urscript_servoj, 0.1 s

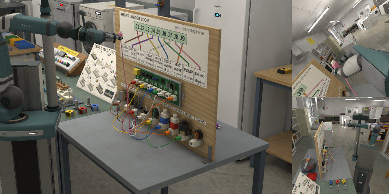R joints -72 -16 112 4 86, 193 516 610, -33 93 -18, 94 32 -5, 5, tips 16 33 124, 16 60 125, 7 45 62. Torso joints 668. Base. Camera 2077 522 995, -94 5 -33, 6 100 -1
servoj([-1.2538, -0.2773, 1.9489, 0.0736, 1.4956])
rq_move(242)
set_thumb([0.016, 0.033, 0.124])
set_index([0.016, 0.060, 0.125])
set_middle([0.007, 0.045, 0.062])
set_torso([0.668])
set_base([0.000, 0.000, 0.0000])

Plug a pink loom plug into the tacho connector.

rq_move(255)
set_thumb([0.018, 0.047, 0.119])
set_index([0.018, 0.045, 0.119])
set_base([0.000, 0.000, -0.0001])
